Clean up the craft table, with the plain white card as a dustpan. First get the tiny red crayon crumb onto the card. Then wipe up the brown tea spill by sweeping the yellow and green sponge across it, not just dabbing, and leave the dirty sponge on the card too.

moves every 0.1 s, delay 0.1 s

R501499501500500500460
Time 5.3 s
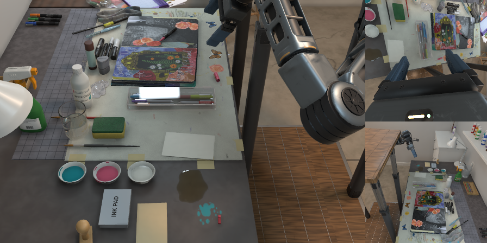C542 R515641496457584533496462592094e568633401

R501501497499498500500
R500505492498496500500
R500511483496492500500
R501518475495488501500
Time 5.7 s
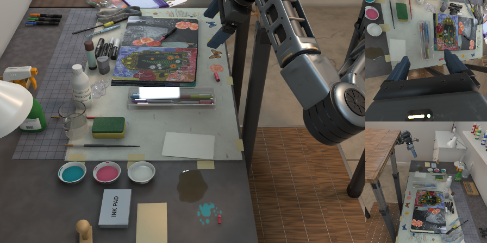C542 R514644492455585528490464593079e571633400

R502522469493485501500
R502523466493483500500
R501524464493483500500e518503490
R502524464492483501500e516505491
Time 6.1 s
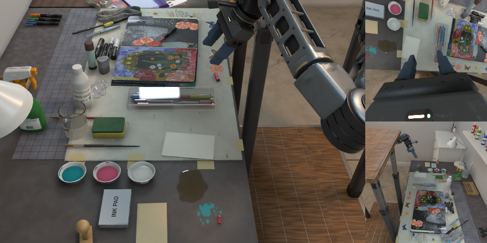C542 R514656475450586506466474591054e579634395

R502524465492483501500
R502523464492483500500
R503524464492483500500
R503523465492483500500e514489494
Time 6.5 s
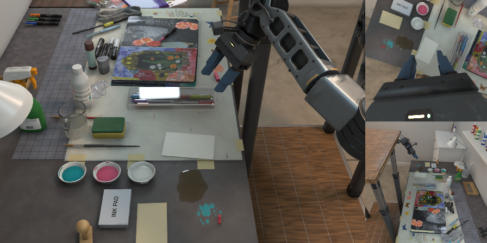C542 R515667459450585483445484582054e585635392

R503523465493483500500
R503523465493483501500e511486497
R503524465492483501500e508481497
R503523465492483500500e504484499
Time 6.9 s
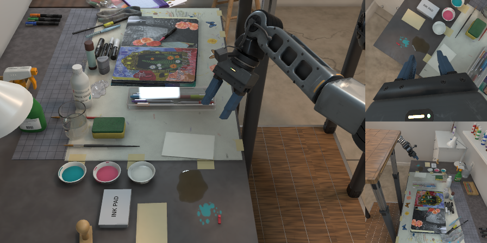C542 R516677444456581462426491567054e590629390

R504523465493483500500e502488500
R505524465493483500500e500488501
R504521465492483501500e496492502
R504524466492483500500e492494503
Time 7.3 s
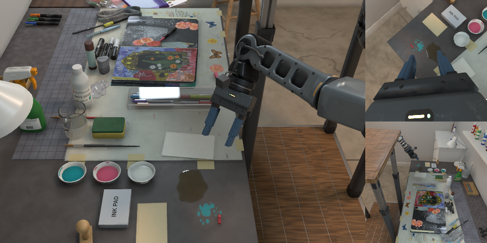C542 R517686430466577446413496549054e590625390

R505524466492483500500e489490505
R505525466493484500500e489488506
R504528466494485500500e489500505
R502531468494487500500
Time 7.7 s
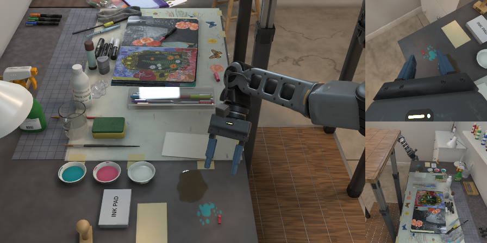C542 R519698414480570432404500527054e586622393

R501532474496491501500
R500532479498495501500
R500524486499498500500
R500517492
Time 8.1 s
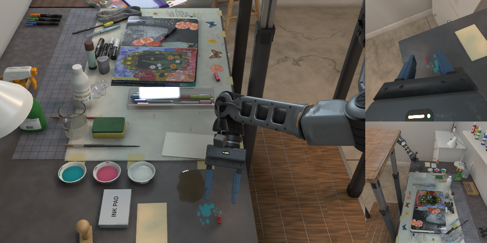C542 R518711404487567427402500518054e585631392

R500508497
R500503499
hold
hold
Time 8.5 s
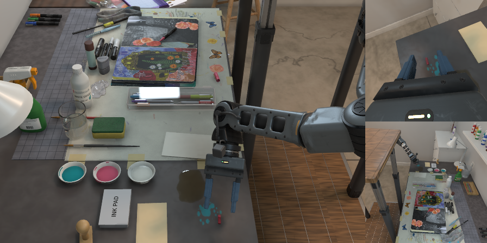C542 R518714403487567427402500518054e585633392

hold
hold
hold
R501496502
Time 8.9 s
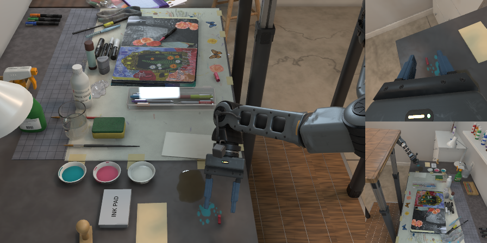C542 R518714403487567427402500518054e585633392

hold
hold
hold
R500504498500498500484
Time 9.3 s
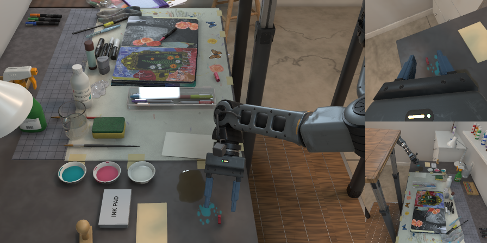C542 R518714403487567427402500518054e585633392

R500509495
R500513495499498500500
R500515497e496510502
R500513500500499500500e496508502
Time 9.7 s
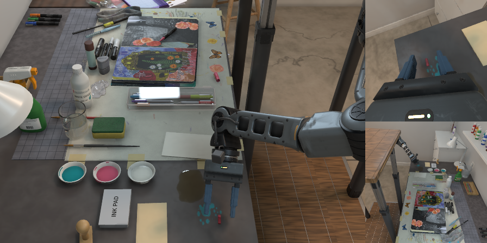C542 R518720401489567426401500515039e584637393

R500507500e498504501
R500502501
hold
hold
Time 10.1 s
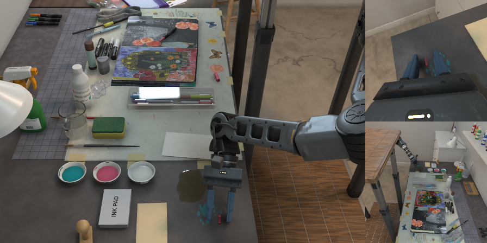C542 R518722401489567427401500515038e583638393

hold
R501499501
R501500501
R500501500
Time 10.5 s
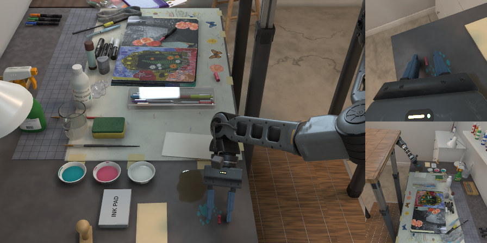C542 R518722401489567426401500515038e583638393

R500498501
hold
hold
hold
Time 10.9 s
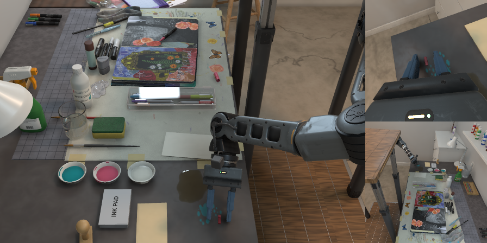C542 R518722401489567427401500515038e583638393

hold
hold
R501498500500500500462
hold
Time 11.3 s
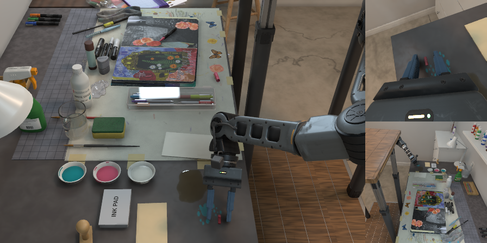C542 R518722401489567427401500515038e583638393

hold
R500499501
hold
hold
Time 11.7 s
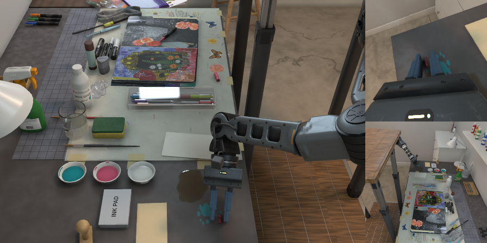C542 R518722401489567427401500515014e583638393

hold
hold
R500496501
R500488503499501500500
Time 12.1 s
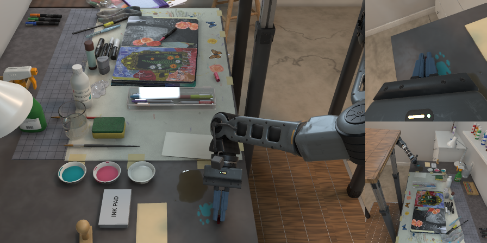C542 R518721401489567427401500515007e583638393

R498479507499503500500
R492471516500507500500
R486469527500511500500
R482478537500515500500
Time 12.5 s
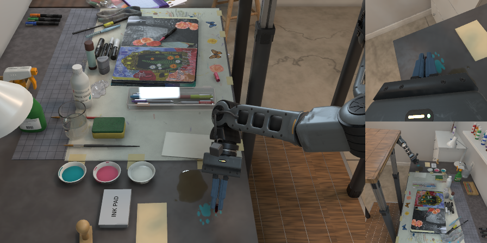C542 R515711408482567428403500525007e582631393

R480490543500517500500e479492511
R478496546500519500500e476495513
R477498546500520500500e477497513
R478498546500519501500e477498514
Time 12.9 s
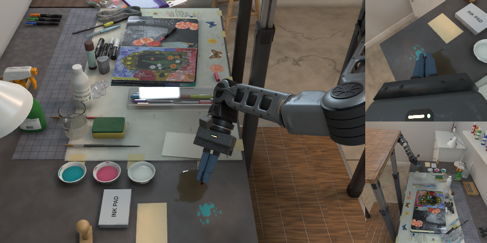C542 R506709427463567435413500550000e573629399

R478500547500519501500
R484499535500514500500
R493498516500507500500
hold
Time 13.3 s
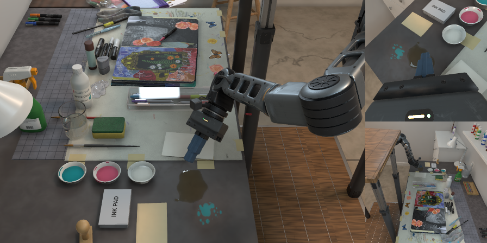C542 R499709441451567444425500566000e566629403

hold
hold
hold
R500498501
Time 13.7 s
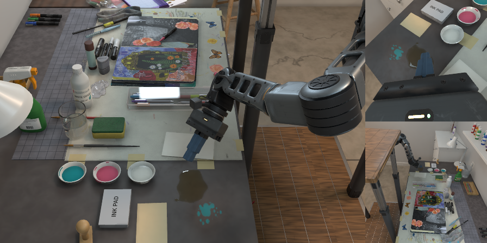C542 R499709440451567444425500566000e566629403

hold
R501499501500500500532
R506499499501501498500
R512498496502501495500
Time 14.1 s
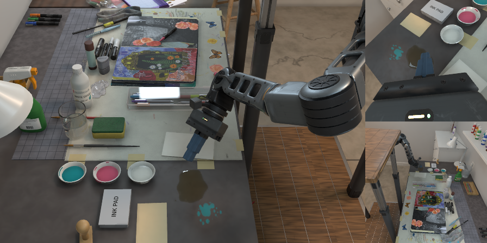C542 R500709440451567444425501566000e567629402

R522497491504502491500
R532498486505503488500e530480483
R538499483507504485500
R541500482508505484500
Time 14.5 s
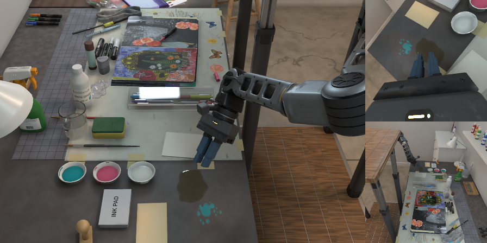C542 R514709434464580453430509570029e578621396

R544501481509505484500
R545502481509506484500e544477488
R545504483509507484500
R546506484509508485500
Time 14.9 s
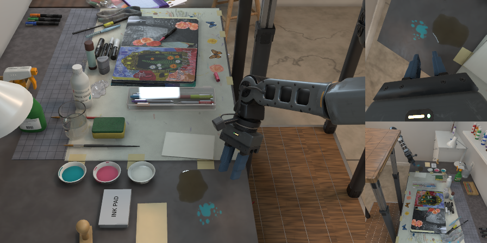C542 R533711425480592467439515578032e597612390

R546510486509509486500
R545513489510510487500e539490495
R543518492510511489500
R541523496510513491500e539515493
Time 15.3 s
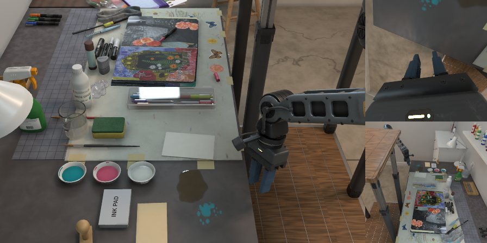C542 R550717421492598480453514587032e614609387

R536528500510515493500e539529492
R531531504509515495500e530526494
R526534509509516497500
R522536512509517499500
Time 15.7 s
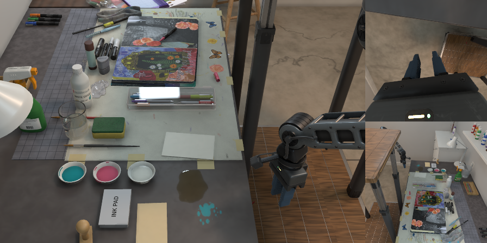C542 R564730422497600495474504597032e627620384

R519537515509517500500
R516536517508517501500
R512536519508516502500
R510536521509516503500e519545502
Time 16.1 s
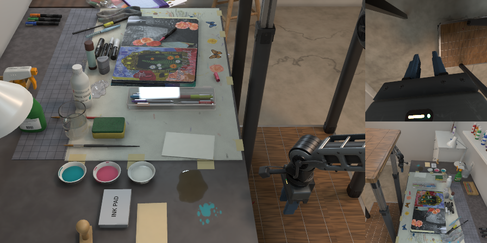C542 R571747428497600509499491600032e630632384

R507537522509517503500e525555505
R505536523508516504500e516549507
R503535524508516504500e509543508
R501535524508516504500e505543510
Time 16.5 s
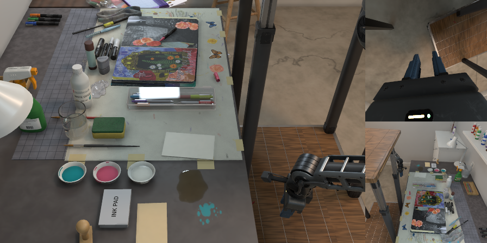C542 R573765439496597525527477594032e638653386

R499534525509517504500e503544512
R498533527509517504500e495538511
R497532527508516505500e495537513
R497531527508516505500e495537515
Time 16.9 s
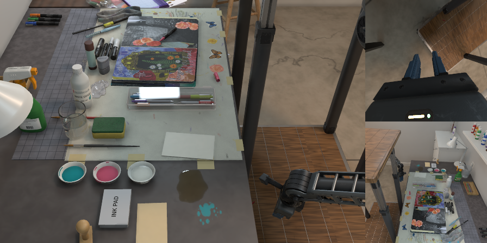C542 R573778449498593536548469582032e637670391

R498531528509516505500e490534514
R497529529509516505500e483528512
R497528529509516505500e481526512
R497527530509516505500
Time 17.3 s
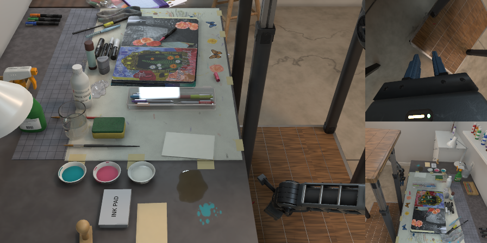C542 R572793462503586551570462561032e631684397

R497526530509515506500
R498524530508515506500
R500523531508516506500
R500523532508516506500
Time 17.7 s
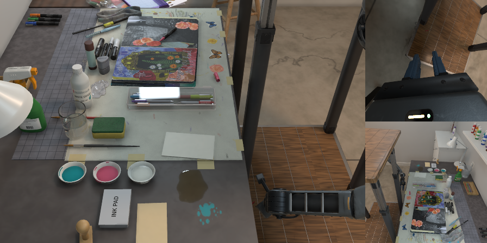C542 R571803474508580559583462541032e624695405

R501521532508516507500
R502519533508516507500
R502518533507516507500
R502517533507516507500
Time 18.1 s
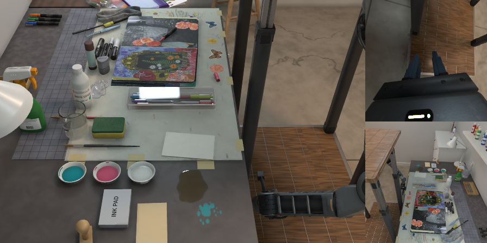C542 R572812488515574566593467515032e618706415

R503515534507516507500e488522527
R503513534506516507500e488520527
R503512535506516507500
R503511534506516507500
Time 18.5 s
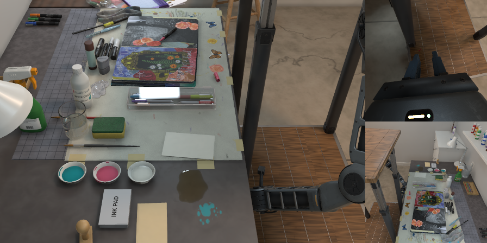C542 R573818502525568569597476489032e612715427

R503509533505516507500
R503507533505516508500
R503506532505515507500
R503506530505514507500
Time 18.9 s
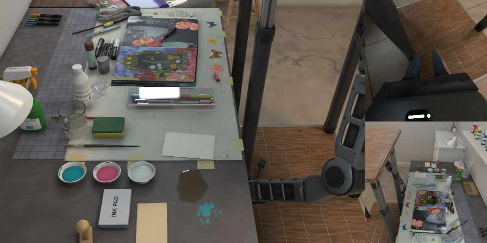C542 R575822516534565568593488465032e605720437

R503505527504513507500
R502504524503512506500
R502502520503509504500
R502501513502506503500
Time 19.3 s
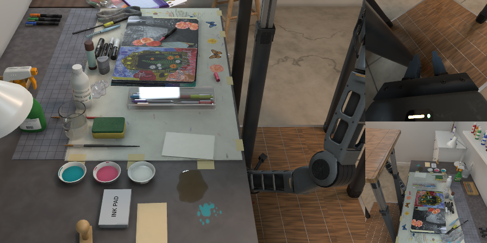C542 R576825526540564565586498449032e601723446

R501500507501503502500
hold
hold
hold
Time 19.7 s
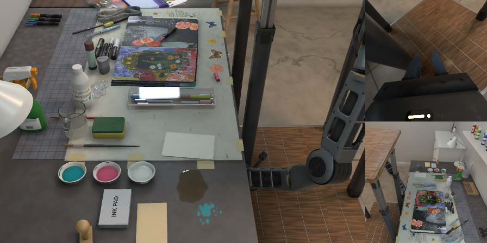C542 R576825528541564565585500447032e600724447

hold
hold
R499500500
hold
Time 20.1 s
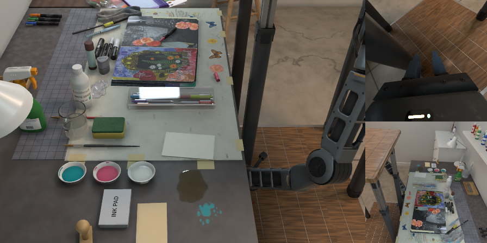C542 R576825528541564565585500447032e600724448

hold
hold
R500501500
R500506500e502508501
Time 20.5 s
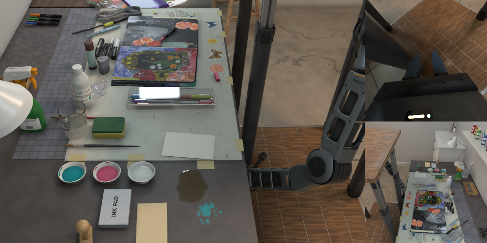C542 R576825528541564565585500447032e600724448

R500512501e502516500
R500518501e501521500
R500523500e500522503
R500525500e499522505
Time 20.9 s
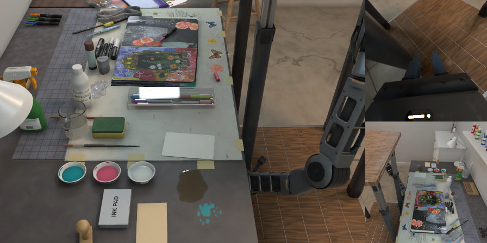C542 R576833528541564565585500447032e600732449

R501522501e499521503
R500520501e500520501
R500519500e500520500
R500518500e500520499
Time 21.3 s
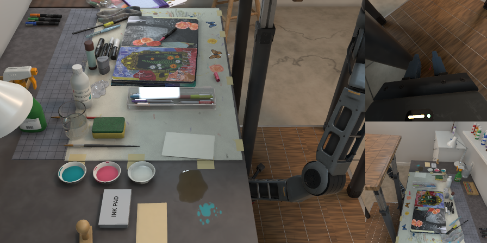C542 R576844528541564565585500447032e600741450

R500518500e500520499
R500519500e500521500
R500520500e500521500
R500519501e500521499
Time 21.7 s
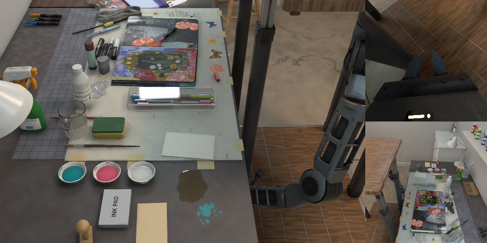C542 R576852528541564565585500447032e600750450

R500519501e500521499
R500520500e500521500
R500519500e500520500
R500518500e500520499
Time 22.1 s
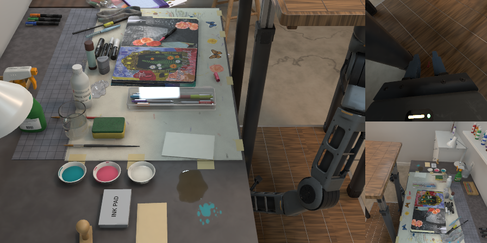C542 R576861528541564565585500447032e600759449

R500514500e500519495
R500509500e500514494
hold
hold
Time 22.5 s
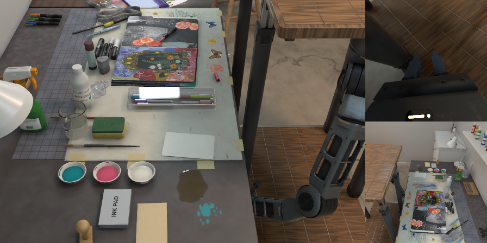C542 R576865528541564565585500447032e600764448

hold
hold
R500502500500503500494
R501505500500506500500
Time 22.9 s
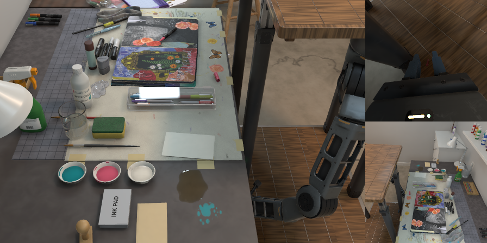C542 R576865528542564564584500446032e600764448

R502507501500508500500
R501509501500510500500
R501512500500509500500
R501513500500507500500
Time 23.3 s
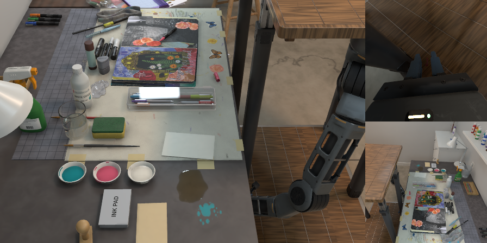C542 R576870528550564558575500434026e594765456

R501510500
R501506500
hold
R500500501
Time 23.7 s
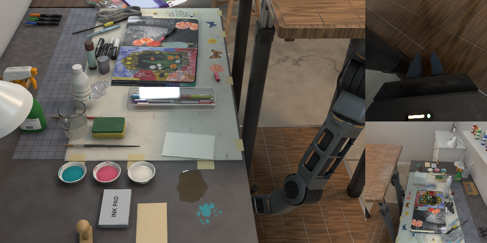C542 R576873528551564557574500433026e592766461

hold
hold
R499499500499501500481
R498499500
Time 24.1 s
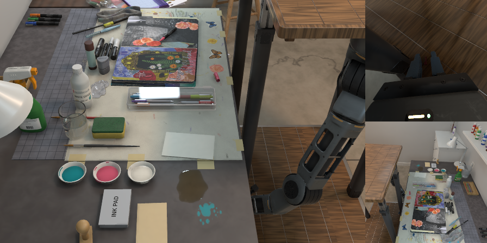C542 R576873528552564557574500433026e592766461

R499499500500500500500
hold
R500499500
hold
